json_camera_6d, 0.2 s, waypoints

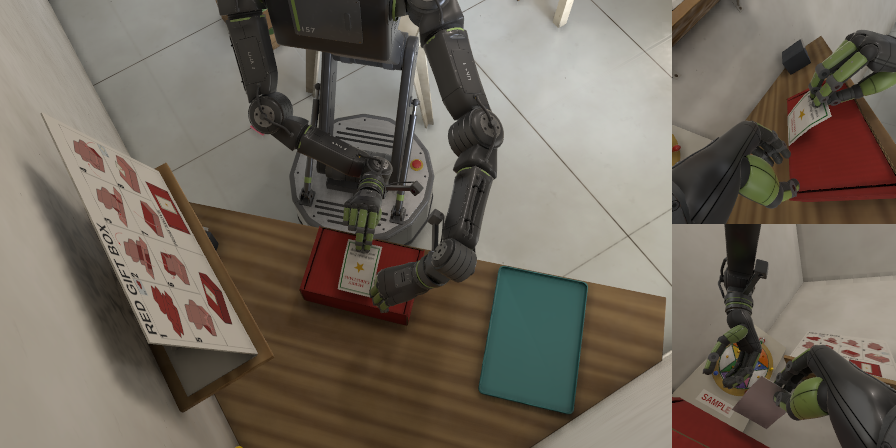R 60 48 1427, -19 97 -18, -13 -21 -97, 0, tips 15 41 124, 24 53 125, 6 52 125, -10 41 59, -21 40 53. L 127 141 1391, 8 40 91, 99 -9 -4, 30, tips 15 -24 125, 21 -69 126, 4 -69 125, -12 -70 122, -27 -72 109. Base. Camera 2315, -9 -40 -91
{"right": {"position": [0.060, 0.048, 1.427], "rotation": [0.973, 0.160, -0.166, -0.131, -0.207, -0.970], "gripper": 0.000, "thumb": [0.015, 0.041, 0.124], "index": [0.024, 0.053, 0.125], "middle": [0.006, 0.052, 0.125], "ring": [-0.010, 0.041, 0.059], "little": [-0.021, 0.040, 0.053]}, "left": {"position": [0.127, 0.141, 1.391], "rotation": [-0.068, -0.910, 0.408, 0.995, -0.094, -0.044], "gripper": 0.030, "thumb": [0.015, -0.024, 0.125], "index": [0.021, -0.069, 0.126], "middle": [0.004, -0.069, 0.125], "ring": [-0.012, -0.070, 0.122], "little": [-0.027, -0.072, 0.109]}, "base": [0.000, 0.000, 0.000]}

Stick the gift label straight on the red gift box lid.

{"right": {"position": [0.063, 0.055, 1.442], "rotation": [0.969, 0.174, -0.176, -0.146, -0.170, -0.975], "gripper": 0.000, "thumb": [0.015, 0.046, 0.122], "index": [0.023, 0.049, 0.124], "middle": [0.006, 0.049, 0.124], "ring": [-0.010, 0.040, 0.059], "little": [-0.021, 0.040, 0.054]}, "left": {"position": [0.101, 0.135, 1.397], "rotation": [-0.052, -0.920, 0.389, 0.995, -0.081, -0.057], "gripper": 0.030, "thumb": [0.015, -0.024, 0.125], "index": [0.021, -0.070, 0.125], "middle": [0.004, -0.069, 0.125], "ring": [-0.012, -0.070, 0.122], "little": [-0.028, -0.072, 0.109]}, "base": [0.000, 0.000, 0.000]}
